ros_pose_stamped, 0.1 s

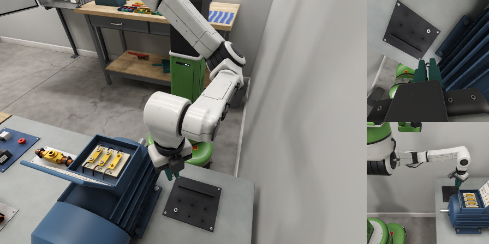R 692 268 188, 0 0 -100, 76 -65 0, 9. Base. Camera 928 402 664, -64 -28 -71, -39 92 0
pose: {position: {x: 0.6918, y: 0.2680, z: 0.1879}, orientation: {x: -0.909, y: -0.416, z: -0.001, w: 0.001}}
gripper: {position: 0.0092}
base: {forward: 0.0000, left: 0.0000, turn_left: 0.000}

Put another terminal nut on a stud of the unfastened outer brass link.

pose: {position: {x: 0.6993, y: 0.2428, z: 0.2417}, orientation: {x: -0.787, y: -0.617, z: -0.001, w: 0.001}}
gripper: {position: 0.0000}
base: {forward: 0.0000, left: 0.0001, turn_left: 0.000}
